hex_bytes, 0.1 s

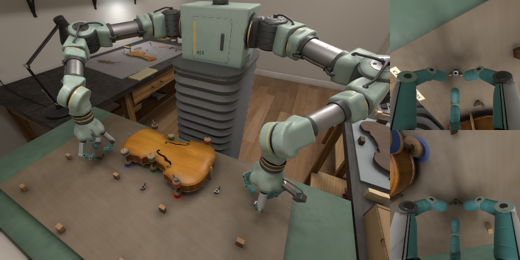R -370 520 525, 0 100 0, -98 0 -21, 35, tips 0 -25 132, 23 13 132, -22 13 132. L 194 522 326, 0 100 0, -38 0 -92, 35, tips 0 26 133, 22 -13 133, -22 -13 133. Base. Camera 1392, 0 62 78, 100 0 0

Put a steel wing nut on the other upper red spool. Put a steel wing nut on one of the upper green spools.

8067FE86D800800800C00800800800800800800800800800800804865800800800C00800800800800800800800800800800800800
